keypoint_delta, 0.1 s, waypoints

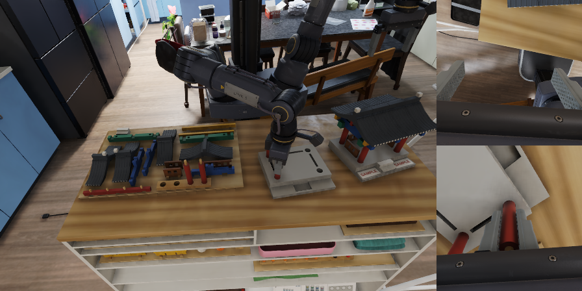R 141 574 504, 0 100 0, -38 -1 -92, 17. L 537 363 810, 0 100 0, -99 0 -14, 110. Base. Camera 650, -5 68 73, 100 8 0

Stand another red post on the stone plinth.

R499515499495500486507501517 L500500499 B500501501
